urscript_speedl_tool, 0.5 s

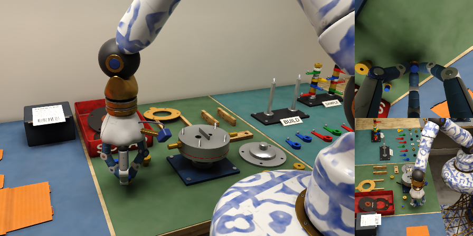R -100 396 560, 0 100 0, -78 0 -63, 10, tips 0 -14 146, 13 10 146, -8 4 143. Base. Camera 429, 1 42 91, 100 -3 0

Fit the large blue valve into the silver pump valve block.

speedl(in_tool([0.031, -0.169, -0.171, 0.00, 0.01, -0.89]), a=5)
rq_move(255)
set_thumb([0.000, 0.000, 0.000])
set_index([0.000, -0.002, 0.000])
set_middle([0.000, 0.000, 0.000])
set_base([0.000, 0.000, 0.000])
